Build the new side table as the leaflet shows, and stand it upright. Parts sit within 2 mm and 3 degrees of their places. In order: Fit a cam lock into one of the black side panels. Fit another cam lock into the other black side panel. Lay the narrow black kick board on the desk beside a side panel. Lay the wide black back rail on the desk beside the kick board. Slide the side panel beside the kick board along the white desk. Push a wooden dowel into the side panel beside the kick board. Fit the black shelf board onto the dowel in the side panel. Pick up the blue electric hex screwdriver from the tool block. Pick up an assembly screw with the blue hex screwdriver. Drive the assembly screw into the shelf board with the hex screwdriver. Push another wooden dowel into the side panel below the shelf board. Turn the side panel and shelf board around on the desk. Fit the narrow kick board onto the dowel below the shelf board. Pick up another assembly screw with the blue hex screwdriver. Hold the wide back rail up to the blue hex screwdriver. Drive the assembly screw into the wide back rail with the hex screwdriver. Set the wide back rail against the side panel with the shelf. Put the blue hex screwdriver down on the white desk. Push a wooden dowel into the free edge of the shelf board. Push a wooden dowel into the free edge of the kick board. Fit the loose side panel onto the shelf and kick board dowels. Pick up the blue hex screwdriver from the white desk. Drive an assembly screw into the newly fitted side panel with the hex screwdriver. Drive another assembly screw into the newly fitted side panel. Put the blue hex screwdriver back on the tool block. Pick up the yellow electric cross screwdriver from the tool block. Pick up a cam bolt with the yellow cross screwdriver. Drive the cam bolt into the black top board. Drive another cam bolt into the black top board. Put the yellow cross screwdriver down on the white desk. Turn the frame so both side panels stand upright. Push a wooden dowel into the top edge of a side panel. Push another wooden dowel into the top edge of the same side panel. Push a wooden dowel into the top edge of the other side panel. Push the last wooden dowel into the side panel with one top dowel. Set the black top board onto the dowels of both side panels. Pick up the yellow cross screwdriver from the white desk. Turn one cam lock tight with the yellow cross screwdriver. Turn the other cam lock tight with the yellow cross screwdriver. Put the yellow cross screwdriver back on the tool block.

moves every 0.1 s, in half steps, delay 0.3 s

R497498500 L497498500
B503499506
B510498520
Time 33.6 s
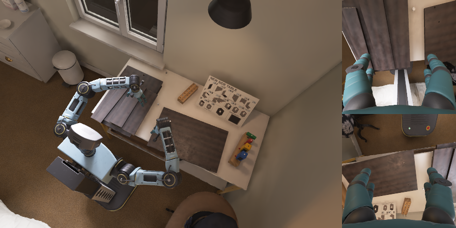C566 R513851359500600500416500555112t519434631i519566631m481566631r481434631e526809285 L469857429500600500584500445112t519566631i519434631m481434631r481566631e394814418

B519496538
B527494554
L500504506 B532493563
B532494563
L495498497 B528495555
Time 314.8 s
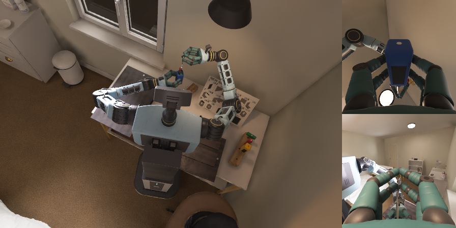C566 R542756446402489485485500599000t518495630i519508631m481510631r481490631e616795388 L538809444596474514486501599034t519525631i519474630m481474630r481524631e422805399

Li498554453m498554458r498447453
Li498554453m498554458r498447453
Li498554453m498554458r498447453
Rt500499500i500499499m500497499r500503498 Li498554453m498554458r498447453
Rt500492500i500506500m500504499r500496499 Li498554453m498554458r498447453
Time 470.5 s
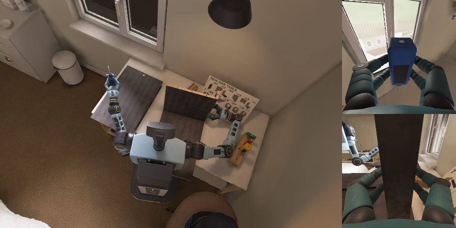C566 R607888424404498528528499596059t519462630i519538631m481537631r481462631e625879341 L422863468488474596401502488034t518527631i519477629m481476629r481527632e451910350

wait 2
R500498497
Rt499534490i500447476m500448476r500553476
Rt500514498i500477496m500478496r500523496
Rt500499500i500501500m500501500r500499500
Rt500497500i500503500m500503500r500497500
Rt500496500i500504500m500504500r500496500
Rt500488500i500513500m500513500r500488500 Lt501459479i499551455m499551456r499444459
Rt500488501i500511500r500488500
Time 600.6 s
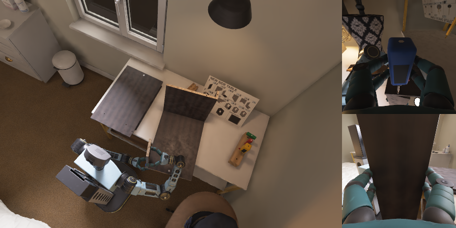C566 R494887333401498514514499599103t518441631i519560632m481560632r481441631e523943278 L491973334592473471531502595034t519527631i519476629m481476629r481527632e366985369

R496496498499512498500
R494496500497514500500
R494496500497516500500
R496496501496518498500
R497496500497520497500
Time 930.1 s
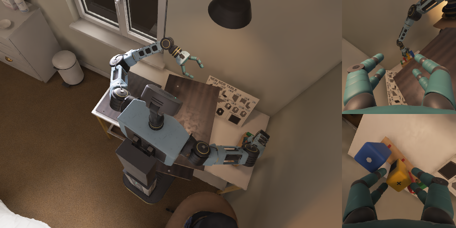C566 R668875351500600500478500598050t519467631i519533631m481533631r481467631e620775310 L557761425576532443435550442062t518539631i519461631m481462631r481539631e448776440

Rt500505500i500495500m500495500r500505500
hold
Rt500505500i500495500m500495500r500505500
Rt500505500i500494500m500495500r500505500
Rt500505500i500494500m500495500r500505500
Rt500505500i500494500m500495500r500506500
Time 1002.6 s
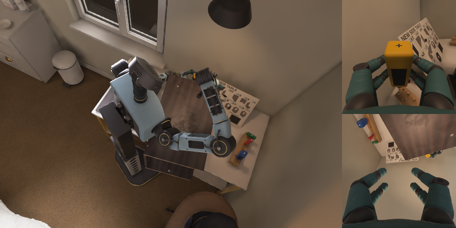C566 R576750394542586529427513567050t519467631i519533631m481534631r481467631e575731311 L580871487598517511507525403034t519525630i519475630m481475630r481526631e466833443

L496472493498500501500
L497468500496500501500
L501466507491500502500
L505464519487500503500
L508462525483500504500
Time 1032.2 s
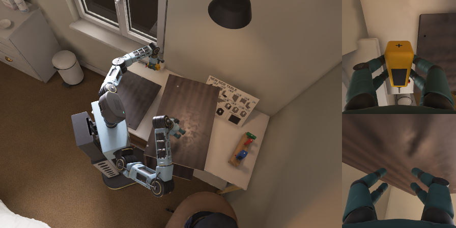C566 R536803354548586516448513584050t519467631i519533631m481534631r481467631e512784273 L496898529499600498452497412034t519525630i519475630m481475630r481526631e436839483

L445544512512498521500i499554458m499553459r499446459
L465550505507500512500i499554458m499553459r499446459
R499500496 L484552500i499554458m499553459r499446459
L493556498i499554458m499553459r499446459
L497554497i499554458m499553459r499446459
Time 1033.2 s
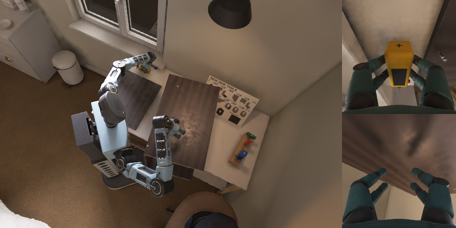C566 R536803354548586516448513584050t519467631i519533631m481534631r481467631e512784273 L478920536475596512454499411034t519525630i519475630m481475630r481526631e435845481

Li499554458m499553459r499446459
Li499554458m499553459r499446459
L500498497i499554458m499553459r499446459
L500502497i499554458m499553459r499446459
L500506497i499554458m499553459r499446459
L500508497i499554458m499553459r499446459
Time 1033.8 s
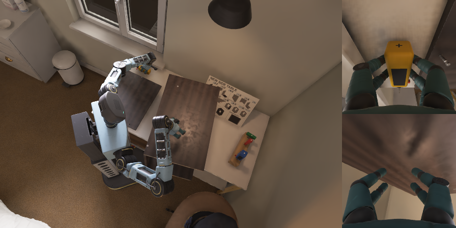C566 R536803354548586516448513584050t519467631i519533631m481534631r481467631e512784273 L478922535475596512454499411034t519525630i519475630m481475630r481526631e435846481

L499508496503498500500i499554458m499553459r499446459
L499508496i499554458m499553459r498446459
L497506497i499554458m499553459r498446459
Li499554458m499553459r498446459
Li499554458m499553459r498446459
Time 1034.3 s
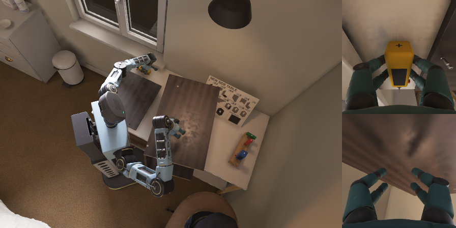C566 R536803354548586516448513584050t519467631i519533631m481534631r481467631e512784273 L478924535475596512454499411034t519525630i519475630m481475630r481526631e437847480

Li499554458m499553459r498446459
L499498498i498554458m498553459r498446459
Li498554458m498553459r498446459
Li498554458m498553459r498446459
Li498554458m498553459r498446459
Li498554458m498553459r498446459
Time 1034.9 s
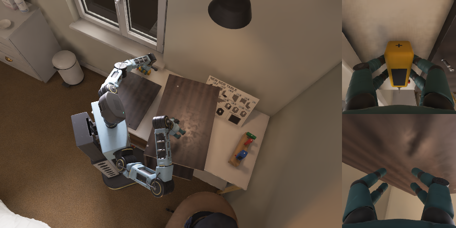C566 R536803354548586516448513584050t519467631i519533631m481534631r481467631e512784273 L478924535475596513455500411034t519525630i519475630m481475630r481526631e437847480

Li498554458m498553459r498446459
Lt500478492i499534485m499533485r499467485
Lt500501500i500501500m500500499r500500501
L499496498t500502500i500498500m500498500r500502500
Lt500504500i500496500m500496500r500504500
L499492498t500510500i500490499m500490500r500510499
L499488498t499513501i500488500m500488501r500512500
L497474497t499508501i500491500m500491501r500508500
L497456497i500496500
L499436496i500499500
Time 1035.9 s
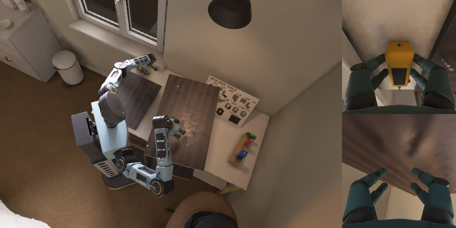C566 R536803354548586516448513584050t519467631i519533631m481534631r481467631e512784273 L478924535475596513455500411051t520534630i519467631m481468630r481534631e437847480

L499420498
L497426497
L499448498
hold
L500492497
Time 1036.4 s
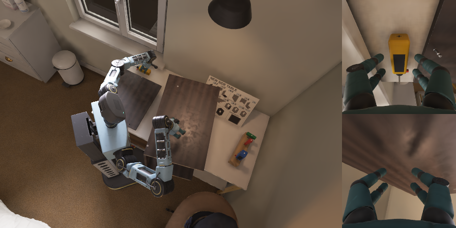C566 R536803354548586516448513584050t519467631i519533631m481534631r481467631e512784273 L478913535475596513455501411062t519539631i519461631m481461631r481539631e433844482

hold
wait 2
L497498497
B499498500
B497492499
B493483497
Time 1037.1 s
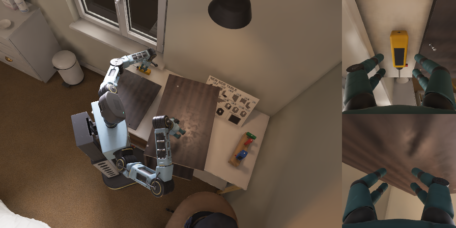C566 R536803354548586516448513584050t519467631i519533631m481534631r481467631e512784273 L478909535475596513455500411062t519539631i519461631m481461631r481539631e431841483

B490473496
B486465495
B483457494
B480450493
B478443492
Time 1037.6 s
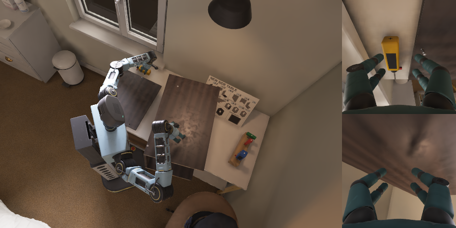C566 R535803345548586516449513585050t519467631i519533631m481534631r481467631e511784266 L479909527475596513454500411062t519539631i519461631m481461631r481539631e431841477

B476438492
B474435491
B473433490
B472432490
B473432491
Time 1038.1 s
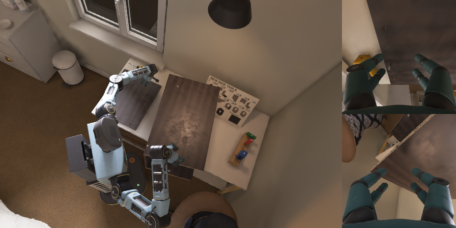C566 R534803312549586515451513586050t519467631i519533631m481534631r481467631e508784236 L482909495475596513452500412062t519539631i519461631m481461631r481539631e433841448

B474434491
B475437491
B476441492
B479447493
B482454493
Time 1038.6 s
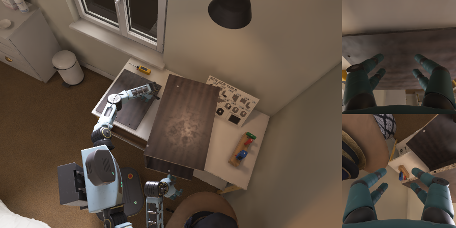C566 R530803271549586513454513588050t519467631i519533631m481534631r481467631e501784197 L484909456476596514449500414062t519539631i519461631m481461631r481539631e434841411

B485461494
B488469495
B491478497
B495488498
hold
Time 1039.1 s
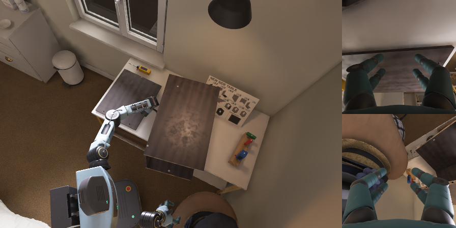C566 R526803242550586512456513589050t519467631i519533631m481534631r481467631e496784167 L485909428476596515447500415062t519539631i519461631m481461631r481539631e434841383

hold
hold
hold
hold
hold
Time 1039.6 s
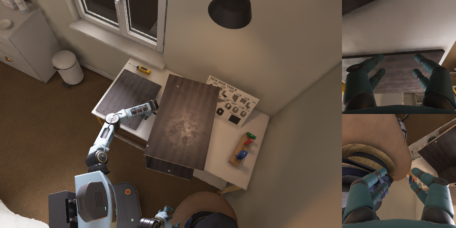C566 R526803237550586512456513589050t519467631i519533631m481534631r481467631e494784160 L486909424476596515447500415062t519539631i519461631m481461631r481539631e434841376

hold
hold
L481500487505500493500t500495500i500505500m500505500r500495500
L463500471511500485500
L436500452519502476500t500495500i500505500m500505500r500495500
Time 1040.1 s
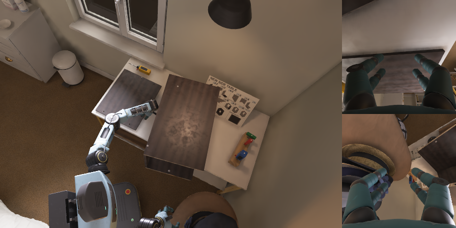C566 R526803237550586512456513589050t519467631i519533631m481534631r481467631e494784160 L486909424476596515447500415062t519539631i519461631m481461631r481539631e434841376

L422502435521502469500t500495500i500505500m500505500r500495500
L412504420523504465500t500496499i500507499m500507499r500493499
L410506408523502462500t500482496i500527493m500527493r500473493
L411508403523502462500t500493499i500510499m500510498r500490499e445356478
L414508400523502462500t500503501i500494501m500494501r500505501e457392473
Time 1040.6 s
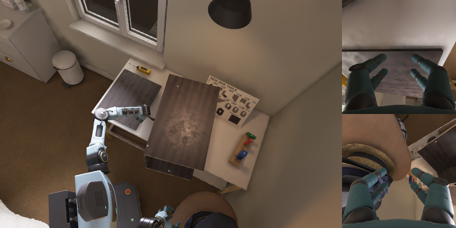C566 R525803237550586512456513589050t519467631i519533631m481534631r481467631e494784160 L476910417489596527447517417049t519532631i519467631m481467631r481533631e417831380

L418510399523502462500t500509502i500487503
L424510397523502462500m500490502
L433510395525502461500
L443510394528502461500
L453510394528502461500
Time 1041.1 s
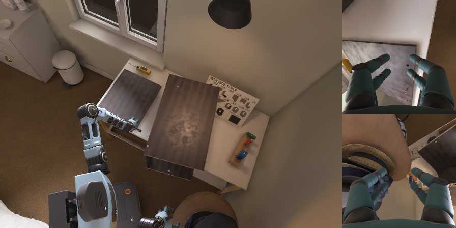C566 R526803237549586512456513589050t519467631i519533631m481534631r481467631e494784160 L460911399514588545454546424041t519529631i519472630m481472631r481528631e405804376

L460510390530502461500
L467510386530502461500
L473510384533502462500
L482510379533502462500
L489512378533500465500
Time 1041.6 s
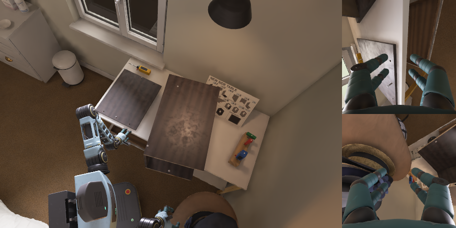C566 R526803237550586512456513589050t519467631i519533631m481534631r481467631e494784160 L449913378536571561468570436044t519530631i519470631m481469631r481530631e402808376

L497512388530500470500
L506510401526500475500e519650451
L512510414523500481500e480622439
L519510416523500484500e446610423
L530514405526500484500e432614400
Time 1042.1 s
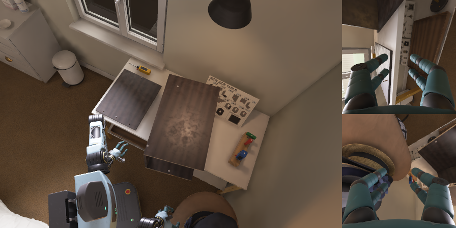C566 R526803237549586512456513589050t519467631i519533631m481534631r481467631e494784160 L447915355551546572487588453044t519530631i519470631m481469631r481530631e410841376

L545514395529500481500e441616380
L562516388528502484500e459610367
L576516389527504485500e475596362
L590518396524506491500e489580363
L599518406520508493500e502566365
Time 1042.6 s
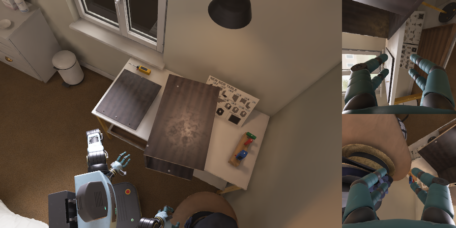C566 R525803237550586512456513589050t519467631i519533631m481534631r481467631e494784160 L454917336556526579499595469044t519530631i519470631m481469631r481530631e402866360

L608518417519508497500e511552370
L616518426517510499500e528544380
L621520435514510501500
L627520443513510503500
L631520450511510504500
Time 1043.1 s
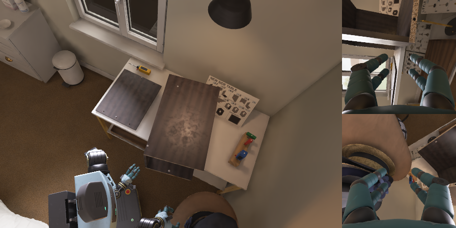C566 R526803237549586512456513589050t519467631i519533631m481534631r481467631e494784160 L473920316559509580505599485044t519530631i519470631m481469631r481530631e400883331

L633518459509510505500
L635518465508510506500
L634518473507510505500
L628518479505510506500
L616516486504510505500
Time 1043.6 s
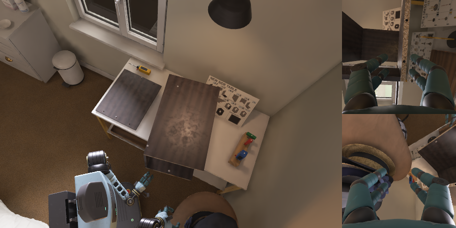C566 R526803237550586512456513589050t519467631i519533631m481534631r481467631e494784160 L499924305563501578504600495044t519530631i519470631m481469631r481530631e415889313

L597512492502508506500
L571510495501506504500
L543506498
hold
hold
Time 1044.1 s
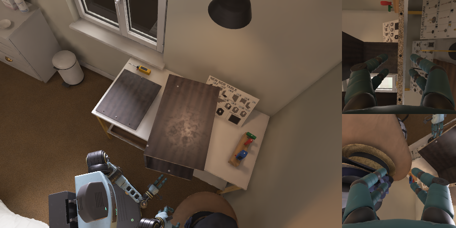C566 R526803237550586512456513589050t519467631i519533631m481534631r481467631e494784160 L523927301567499574501600500044t519530631i519470631m481469631r481530631e435888304

hold
L498498501500502500500
hold
hold
L502500514t500497500i500503500m500504500r500497500
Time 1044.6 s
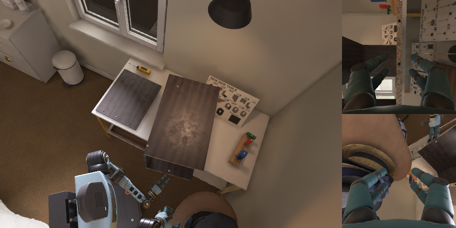C566 R526803237550586512456513589050t519467631i519533631m481534631r481467631e494784160 L527928301568500573500600500044t519530631i519470631m481469631r481530631e440886302

L508500528t500495500i500505500m500505500r500495500
L509500539t500495500m500505500
L511500541t500495500i500505500m500505500r500495500
L509500542t500495500i500505500m500505500r500496500
L509498542m500504500r500496500
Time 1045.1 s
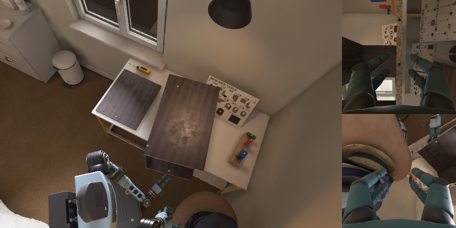C566 R526803237550586512456513589050t519467631i519533631m481534631r481467631e494784160 L528928303568500573500600500038t519527631i519473631m481473631r481527631e440887303

L511498541t500490497i500515496m500515495r500485496
L511498538t500499500i500502500m500502500r500498500
L508498528
Li500495502
Lm500497501
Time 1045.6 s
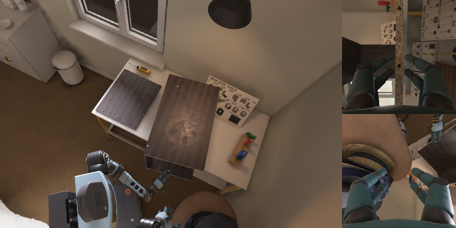C566 R526803237550586512456513589050t519467631i519533631m481534631r481467631e494784160 L530928312568500573500600500018t519518630i519483630m481483629r481517629e439887308

hold
hold
hold
L498500501
L498502504
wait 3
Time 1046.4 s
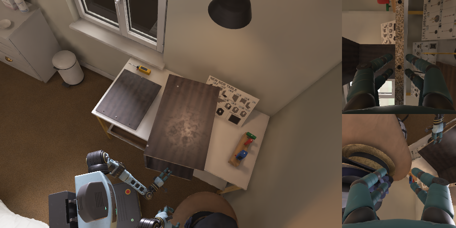C566 R526803237550586512456513589050t519467631i519533631m481534631r481467631e494784160 L531928314568500573500600500025t519521631i519480631m481479631r481521631e439887310

Lt500496500i500505500m500505500r500496500
Lt500495500
Lt500495500i500506500m500505500r500496500
Lt500495500i500506500m500505500r500496500
Lt500495500i500506500m500505500r500496500
Lt500495500i500501499m500505500r500496500
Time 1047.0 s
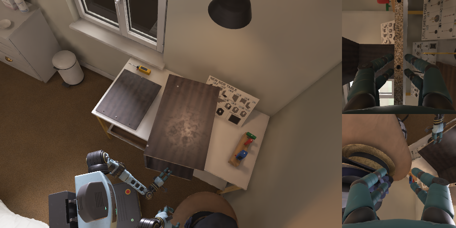C566 R526803237550586512456513589050t519467631i519533631m481534631r481467631e494784160 L531928315568500573500600500019t519518631i519483631m481482631r481518631e440887310

Lt500501500i500500499m500500499r500496500
Lt500493497i500512495m500510496r500492497
Lt500478488i500535480m500533480r500470483
Lt500466477i500548459m500547460r500456462
Lt500463472i500550449m500550450r500453453
hold
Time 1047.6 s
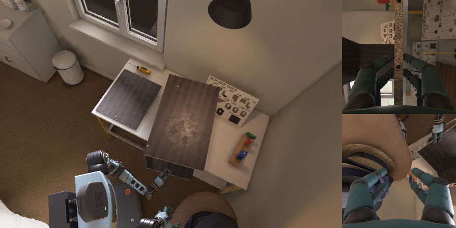C566 R526803237550586512456513589050t519467631i519533631m481534631r481467631e494784160 L531928315568500573500600500012t519513631i519486631m481486631r481513631e440887310

Lm500549451
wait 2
L480500504498504501500
L461500509498510501500
L442498515500514500500
L432498518499516498500
L430498519499516498500
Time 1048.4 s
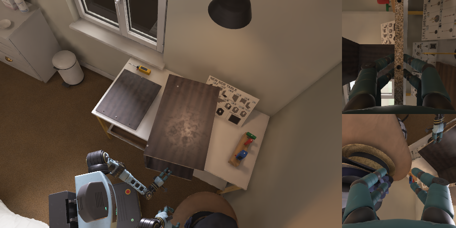C566 R526803237549586512456513589050t519467631i519533631m481534631r481467631e494784160 L531928315569500572500600500007t519511630i519488631m481488631r481512630e439887311

L432498518500516500500
L432498518500516500500
L432498518500516500500
L432498518500516500500
L432498518500516497500
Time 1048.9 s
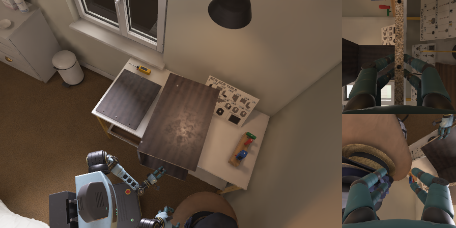C566 R526803237549586512456513589050t519467631i519533631m481534631r481467631e494784160 L519928317576501565499600500007t519512630i519488631m481488631r481512630e426889321

L433498517500516497500
L438498516499514498500
L455498512500512500500
L471498506
hold
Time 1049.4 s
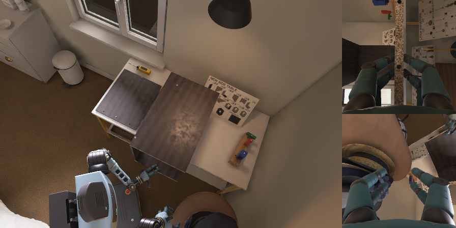C566 R526803237549586512456513589050t519467631i519533631m481534631r481467631e494784160 L507928321583500556500600500007t519512630i519488631m481488630r481512630e415886332

hold
hold
hold
L497498500500500500500
hold
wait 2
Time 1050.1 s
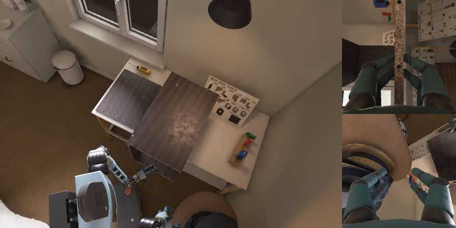C566 R526803237549586512456513589050t519467631i519533631m481534631r481467631e494784160 L504928322584500554500600500007t519512630i519488631m481488630r481512630e411884335

L497500500500500500500
hold
hold
hold
L498500501500500500500
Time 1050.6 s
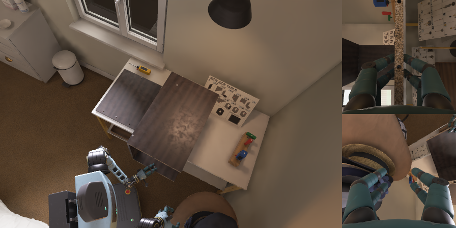C566 R526803237550586512456513589050t519467631i519533631m481534631r481467631e494784160 L504928322584500555500600500007t519512630i519488631m481488630r481512630e412885335

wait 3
Lt500470480i500544463m500544463r500458464
Lt500487494i500521490m500520490r500481490
Lt500501500i500499500m500499500r500501500
Lt500503500i500497500m500497500r500503500
Lt500504500i500496500m500496500r500504500
Lt500516500i500484499m500484499r500516500
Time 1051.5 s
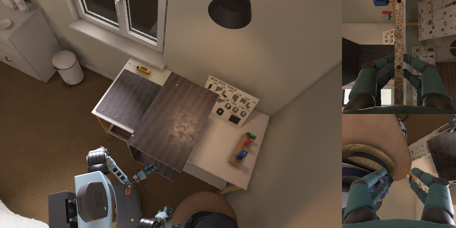C566 R526803237550586512456513589050t519467631i519533631m481534631r481467631e494784160 L504928322583500555500600500009t519512630i519487631m481487631r481513630e412885334

Lt500516500i500482499m500482499r500516500
L499498498t500511501i500488500m500488500r500512501
hold
hold
hold
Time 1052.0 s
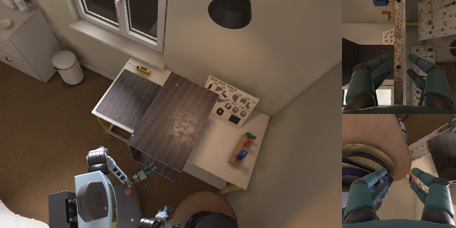C566 R526803237550586512456513589050t519467631i519533631m481534631r481467631e494784160 L504928322583500555500600500041t519529630i519471631m481471630r481527631e412885335

L493498498500502500500
L485498494499504498500i500501500
L474498488
L463498481
L454498473500502500500
L449498470
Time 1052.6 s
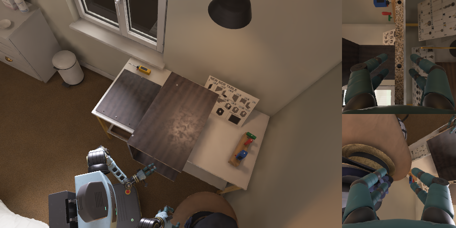C566 R526803237550586512456513589050t519467631i519533631m481534631r481467631e494784160 L502928321584500554500600500045t519530631i519469631m481469631r481530631e411885335

L446498467
L450498469
L464500478
hold
L492500496
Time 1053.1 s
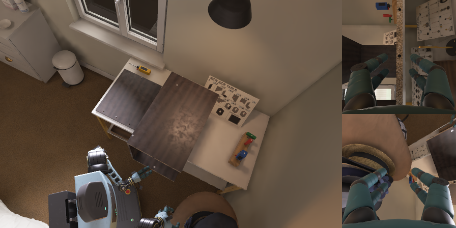C566 R526803237550586512456513589050t519467631i519533631m481534631r481467631e494784160 L493928316585501553500600500045t519530631i519470631m481469631r481531631e407884334

hold
hold
B496499500
B485497500
B470494500
B458491500
